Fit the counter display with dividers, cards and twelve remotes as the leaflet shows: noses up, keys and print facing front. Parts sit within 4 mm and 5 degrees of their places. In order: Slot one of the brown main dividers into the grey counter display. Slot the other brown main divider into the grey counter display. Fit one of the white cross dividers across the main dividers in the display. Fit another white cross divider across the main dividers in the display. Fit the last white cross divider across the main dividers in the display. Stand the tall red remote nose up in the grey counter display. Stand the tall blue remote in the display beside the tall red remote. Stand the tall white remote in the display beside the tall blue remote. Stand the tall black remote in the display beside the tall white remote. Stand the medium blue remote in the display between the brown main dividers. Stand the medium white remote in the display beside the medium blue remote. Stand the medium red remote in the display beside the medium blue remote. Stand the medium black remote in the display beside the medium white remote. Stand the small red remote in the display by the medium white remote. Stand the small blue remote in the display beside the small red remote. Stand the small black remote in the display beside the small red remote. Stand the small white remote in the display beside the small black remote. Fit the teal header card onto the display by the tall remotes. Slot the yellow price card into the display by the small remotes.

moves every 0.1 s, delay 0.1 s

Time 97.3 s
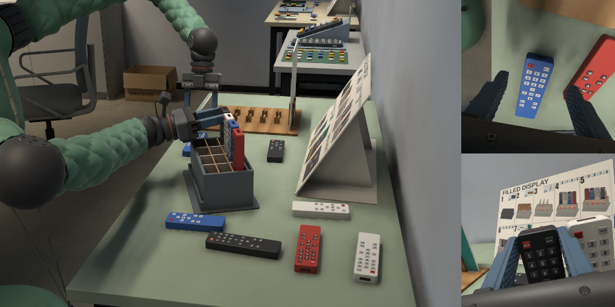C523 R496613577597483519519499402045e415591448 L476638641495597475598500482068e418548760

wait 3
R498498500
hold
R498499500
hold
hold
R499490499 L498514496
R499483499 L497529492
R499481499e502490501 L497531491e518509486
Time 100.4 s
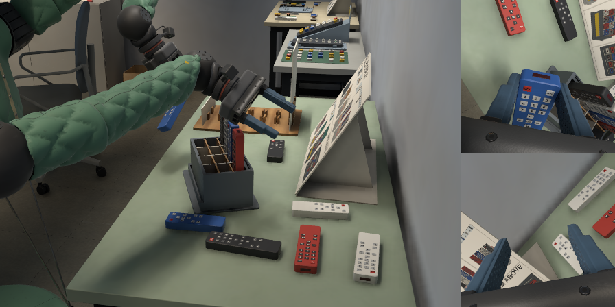C523 R530601517579550466441548435068e407581439 L470603601564577503552460425042e435504709

R528513447518518517500 L515469448521510480500e522489423
R527516449518518517500 L519475448522509481500e522499424
R527517451518518516500 L522480448522508481500e516498421
R527520452518517516500 L527492453522507482500
R526522453517517516500 L529501461521506483500
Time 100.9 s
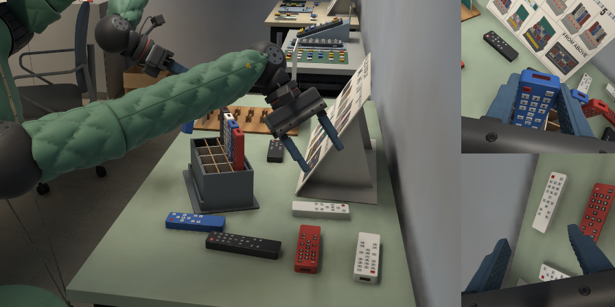C523 R546610488546583468411540477068e413583445 L480590572588546514525481405042e443498667

R523525457516517516500 L524509477516504487500
R522528462516517515500 L518511490511502491500
R518531470515515514500 L511508499506501495500
R513532477513513512500
R508532484511512510500
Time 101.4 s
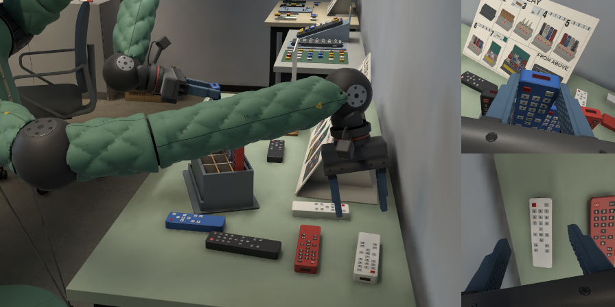C523 R558627466512599489402513515068e427586462 L491594562595525518519500402042e443499649

R502528492508509508500
R499521497505506506500
R498509500502503503500
hold
hold
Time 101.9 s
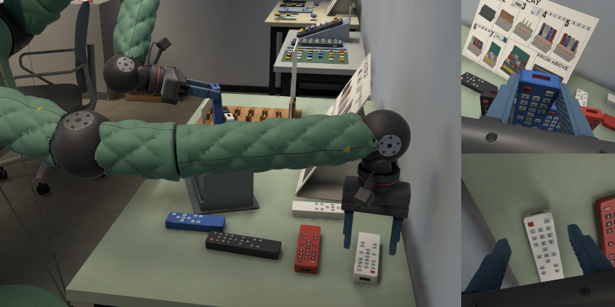C523 R560638462499600501404499528068e433588472 L490594562595525518518500402042e443499649

hold
hold
L499499502
L499499504
R497498502 L499499504
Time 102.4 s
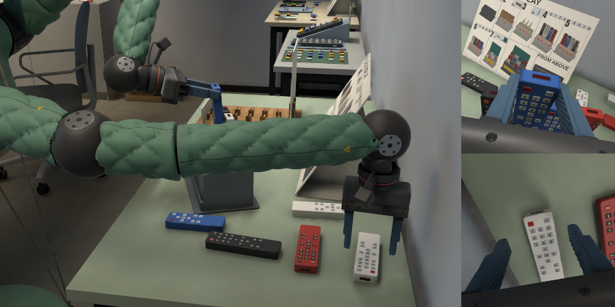C523 R560638462500600500404499528068e433588472 L490594562595525518519500402042e443499650

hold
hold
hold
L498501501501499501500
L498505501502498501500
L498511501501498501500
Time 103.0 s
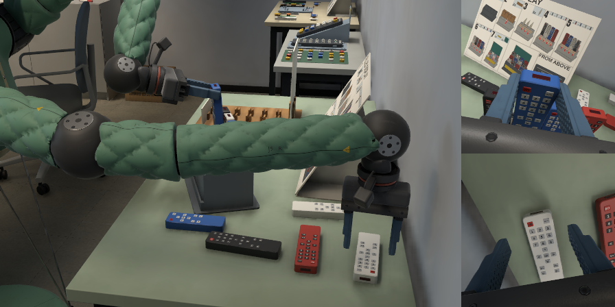C523 R560638462500600500404500528068e432588472 L490595563595526519519501402042e443499649

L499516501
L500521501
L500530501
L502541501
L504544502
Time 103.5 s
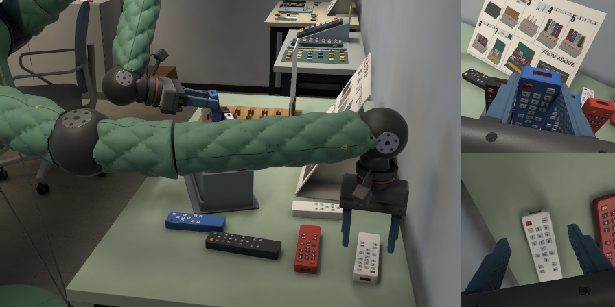C523 R559637462500600500404500528068e433588473 L489603562595523521521501402042e447506643

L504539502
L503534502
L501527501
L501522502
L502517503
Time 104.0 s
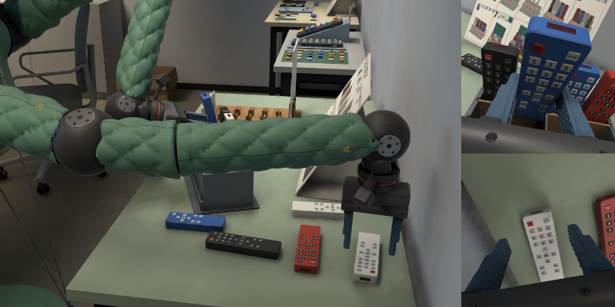C523 R560638462500600500404500528068e433588473 L489616562595523520521501402042e451514639

L503513504500500504514
hold
hold
hold
hold
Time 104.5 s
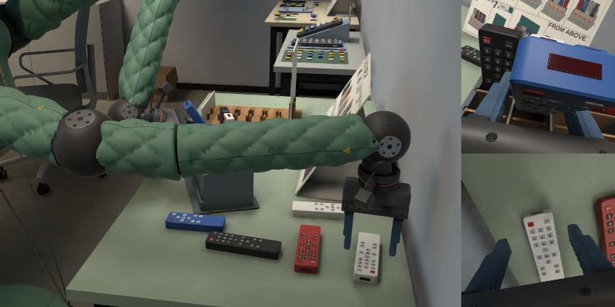C523 R561639462499600500404499528068e433588472 L491621563594526520521502402056e452516640

hold
hold
hold
hold
hold
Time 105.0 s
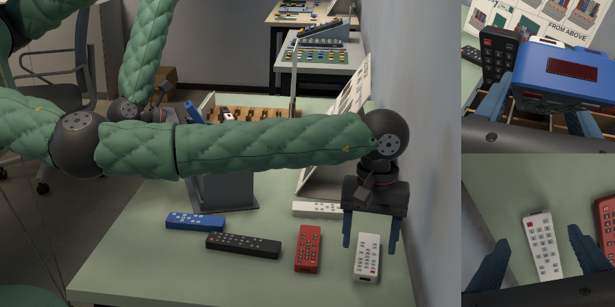C523 R560638462500600500404500528068e432588472 L490620563594527520521502402056e451515640

hold
L498498500
hold
hold
hold
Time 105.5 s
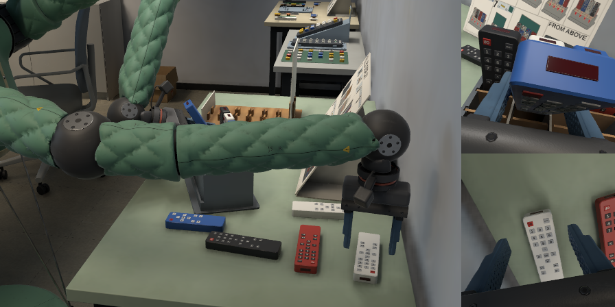C523 R560638462500600500404500528068e432588472 L490620562594527520521502402056e451515640

R498514502 L499491501
R497528502e508511519 L499484501
R497531502500501499500e508513518 L499481501
R498523501e509510520 L499482501
R497517502 L499484501
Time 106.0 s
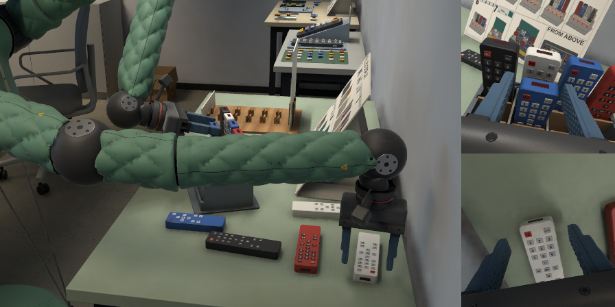C523 R560649462500600500404500529068e432593472 L490614562594527520520502402056e449510642

R497511502500500500460 L499488502
R498505502500500500460 L499492501
R498500502500500500460
R498498502500500500460
R498496501500499500490 L499497502500500500512
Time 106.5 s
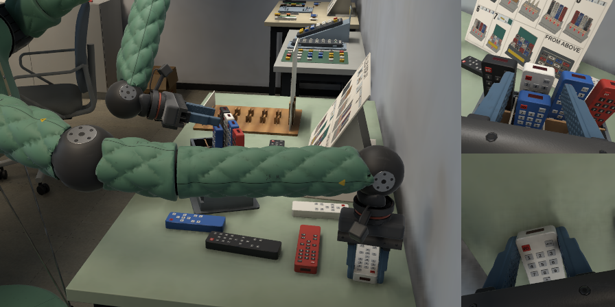C523 R560654462500600500404500529042e432595473 L490610562594527520520502402056e448508643

R498486500500498499490 L498490504499500502500
R497473498500497497490 L497481509499500506500
R493458491501490491500e490499481 L495473520498500510500
R488446485502482485500e475504462 L492469533497499514500
R481441488501477482500e466503453 L490468542496499516500
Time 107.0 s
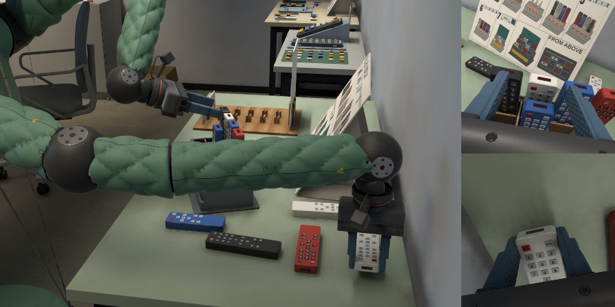C523 R558642459509600501402509517042e423594458 L489602568590538520520502402068e445500661

R476442500499477482500e461501455 L489472547496500517500
R470444511498477481500e458503456 L489475553496500518500
R467447520497477480500e459504461 L489477554495500518500
R466454526495477481500e462505468 L488480553496500518500
R465457531494478480500e464505472 L488482552496500518500
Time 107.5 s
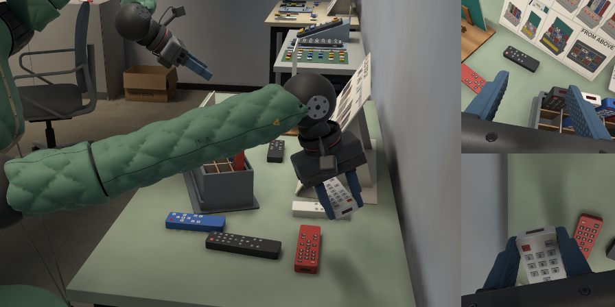C523 R543612463542591507413542474042e398594433 L483588595573566516520501402068e432496704

R464461536493479480500e466505476 L489484546497499515500
R464464539491480480500e469504480 L491487540497499513500
R464467543489481480500e472502483 L493491530498500510500
R464470546488482479500 L495494521499500507500
R464473548487483479500 L497496510
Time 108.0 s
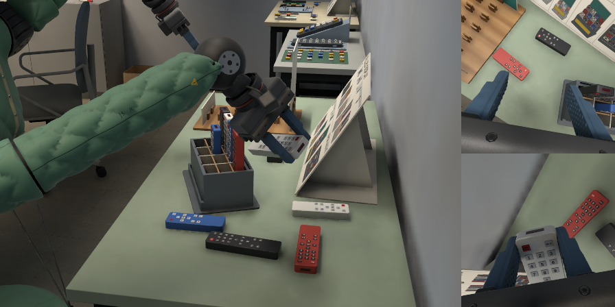C523 R524593484569571512449560438042e379594421 L478581615556582511519501402068e421501729

R464476550486484478500 L499498503
R465481552485486478500
R466484555483487478500
R468488556483489478500
R469493558482490478500
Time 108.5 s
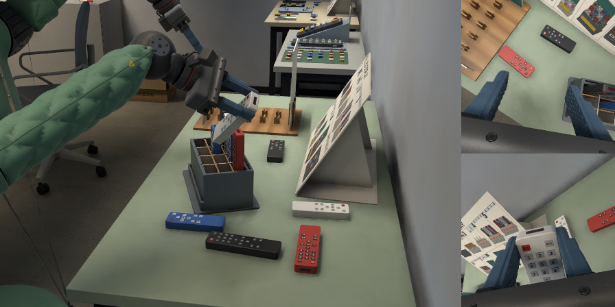C523 R506583511589543516492549413042e372597418 L478581617554583512520501402068e421502729

R472500559482491478500 L499499502
R477508558482493478500
R483516554482495478500
R489520547484497480500
R494520536487498484500
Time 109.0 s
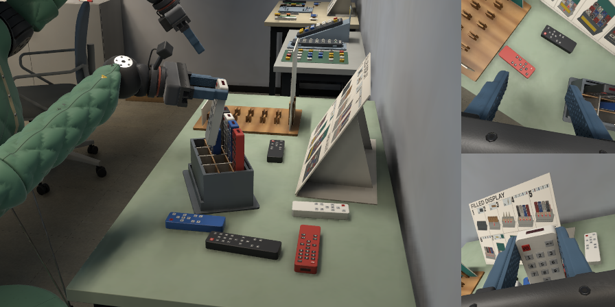C523 R494587541598511519517514403042e381612426 L478581617554583512520501402068e421502729

R498516523491499489500
R499510512495500494500
R499502504
hold
hold
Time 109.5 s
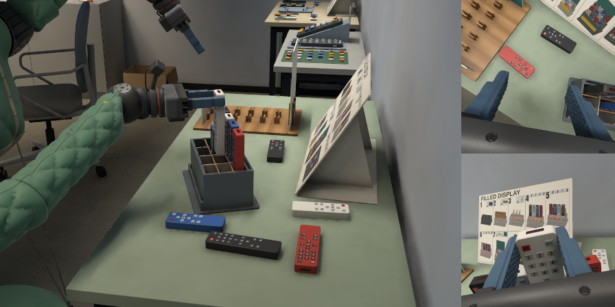C523 R494594549598500519519500402042e383618430 L478581617554583512520501402068e421501729

hold
hold
R500498501
R500498502
hold
hold
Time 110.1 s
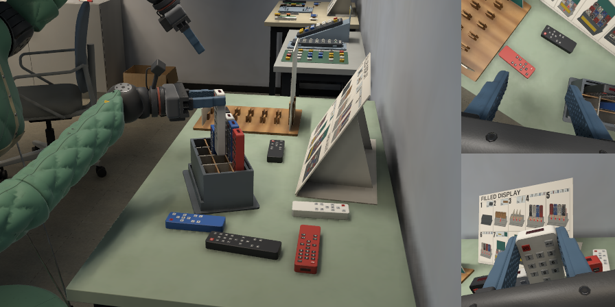C523 R494593550598500519519500402042e384619430 L478581617554583512520501402068e421502729

hold
R500502500499500500500
R500507499
R500512499
R499515500
R499521499502500500500
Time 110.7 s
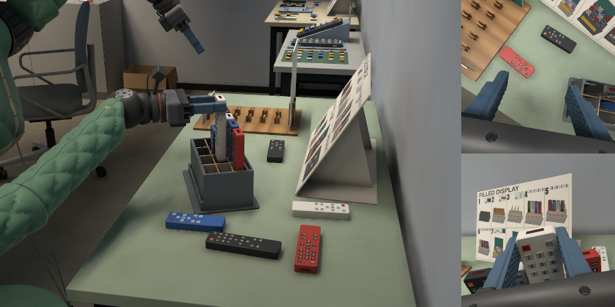C523 R494599549598500519519500402042e382621430 L478581617554583512520501402068e421502729

R500526498503500500500
R500529498502500500500
R499528500502500501500
R498523502
R498519502499500500500
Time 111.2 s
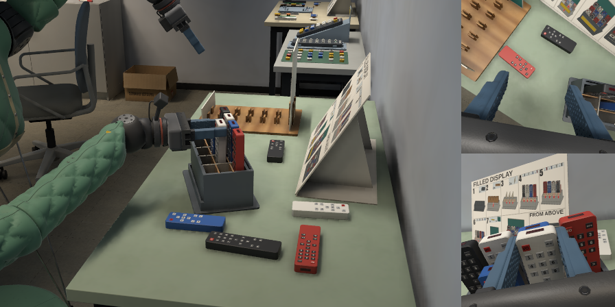C523 R494614549598501519519504402042e377630431 L478581617554583512520501402068e421502729

R499515502497500499500
R499510502497500499500
R499505502498500499500
R499502501499500500510
R499500501499500500503
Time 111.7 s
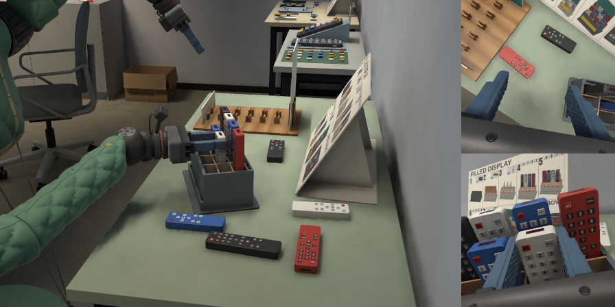C523 R494619549598500519519500402042e376632432 L478581617554583512520501402068e421502729

hold
hold
R499498500
hold
hold
hold
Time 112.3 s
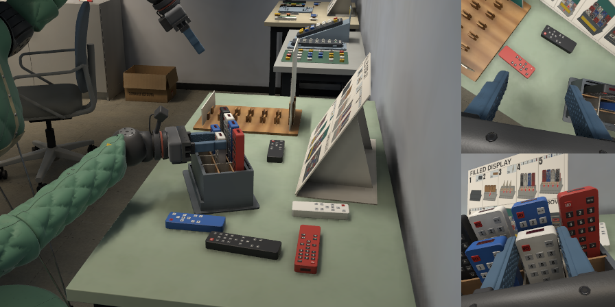C523 R494619549598500519519499402045e376632432 L478581617554583512520501402068e421502729

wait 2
R499489501
R499478501
R499469500503500503500
R501464498507500508500
R505462491512501515500
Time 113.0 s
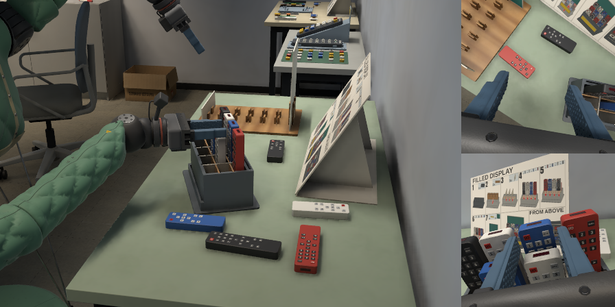C523 R495608549598504519519505402045e379625430 L478581617554583512520501402068e421502729

R510466483517503521523
R514475473519505523500
R518485466518506523500
R520495462518507523500
R521501460518509523500
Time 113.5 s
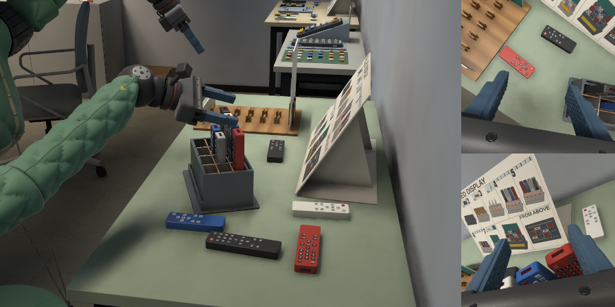C523 R503597533591538518500543410068e381609426 L478581617554583512520501402068e421502729

R520507461517511523500
R521510460516513523500
R520514462515514523500 L499499501
R519514463514515522500
R518516463513516522500
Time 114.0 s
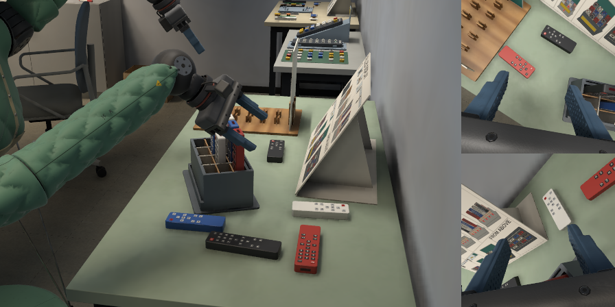C523 R515604511572568514458559431068e384605426 L478581617554583512520501402068e421502729

R518519463512518522500e517497510
R517519464510519521500
R517520463509520522500
R516523464507521522500
R516523466505522521500
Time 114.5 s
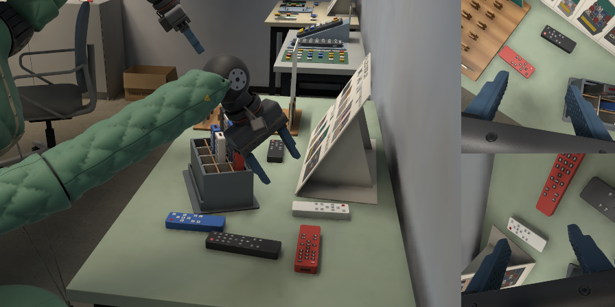C523 R525616490543590509417543466068e393603431 L478581617554583512520501402068e421502729

R515524467504522520500
R514526468502523519500
R513529470500524519500
R511529474499522518500
R506526482498518515500
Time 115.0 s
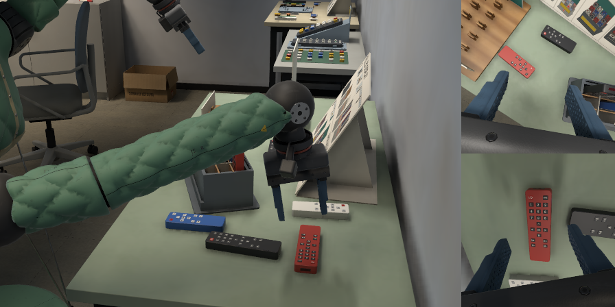C523 R532632473510600503401509507068e406603442 L478581617554583512520501402068e421501729

R502520490498514510500
R500511496498508505500
hold
R499498501
hold
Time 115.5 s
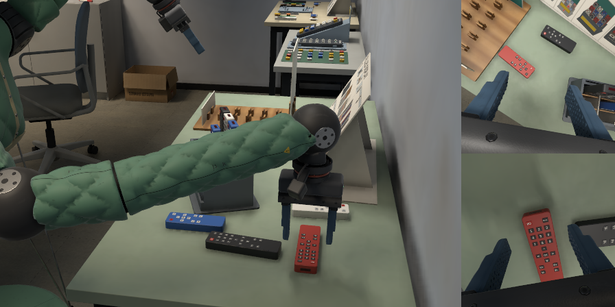C523 R533638470500600500402500520068e410603446 L478581617554583512520501402068e421501729

hold
hold
hold
R499498502
hold
hold
